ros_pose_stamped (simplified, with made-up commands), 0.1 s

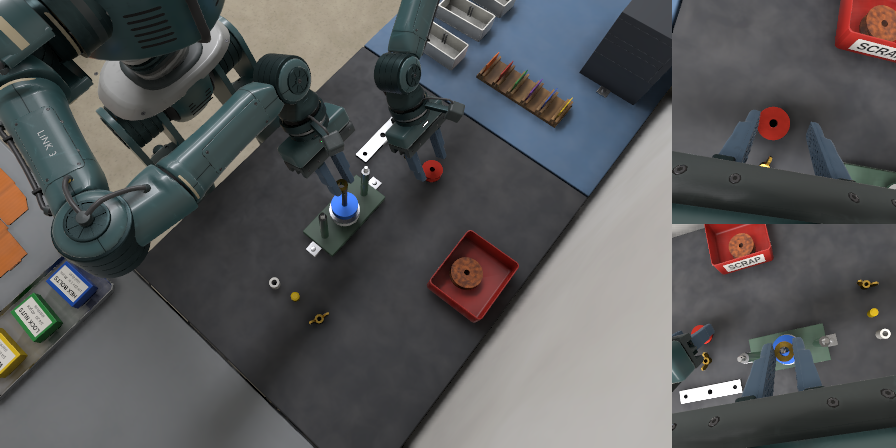R 451 -16 157, 49 -1 -87, -2 -100 0, 21. L 524 164 50, 50 -1 -86, -1 -100 1, 53. Base. Camera 677 -271 864, -24 26 -94, 76 65 -2
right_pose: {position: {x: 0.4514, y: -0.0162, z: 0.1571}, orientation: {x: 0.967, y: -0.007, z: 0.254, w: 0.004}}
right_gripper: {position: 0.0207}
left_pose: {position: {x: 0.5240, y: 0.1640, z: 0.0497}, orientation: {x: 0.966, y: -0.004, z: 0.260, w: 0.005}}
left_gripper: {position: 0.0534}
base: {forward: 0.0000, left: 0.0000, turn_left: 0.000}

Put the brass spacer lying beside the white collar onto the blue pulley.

right_pose: {position: {x: 0.4538, y: -0.0107, z: 0.1561}, orientation: {x: 0.967, y: -0.003, z: 0.254, w: 0.003}}
right_gripper: {position: 0.0107}
left_pose: {position: {x: 0.5274, y: 0.1744, z: 0.0426}, orientation: {x: 0.965, y: -0.005, z: 0.264, w: 0.002}}
left_gripper: {position: 0.0539}
base: {forward: -0.0001, left: 0.0001, turn_left: 0.000}
